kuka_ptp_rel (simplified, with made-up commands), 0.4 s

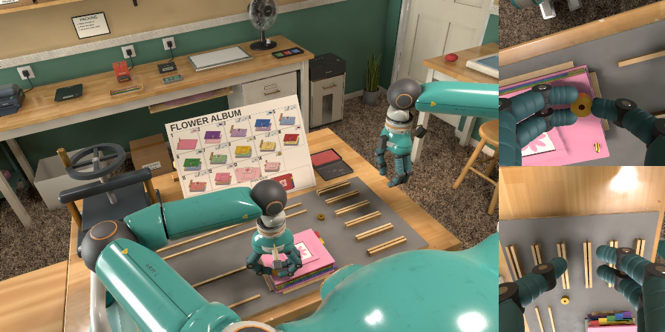R joints 92 83 -68 111 -77 91 51, 430 -292 1029, 1 1 -100, -100 1 -1, 30, tips 0 -24 145, 12 23 146, -12 23 147. L joints 92 51 -73 126 -90 87 165, 338 83 942, 0 0 -100, 32 95 0, 11, tips 0 16 130, 12 -12 131, -12 -11 130. Torso joints 471. Base. Camera -157 262 1638, 78 -23 -59, -35 -93 -10

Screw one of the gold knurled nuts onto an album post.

R: GRIP(29.8)
L: PTP_REL {A1 -0.11, A2 -0.02, A3 -0.08, A4 0.01, A5 -0.16, A6 -0.06, A7 0.00}
L: GRIP(0.0)
L: SET_middle({middle_x 0.0, middle_y -1.2, middle_z 0.4})
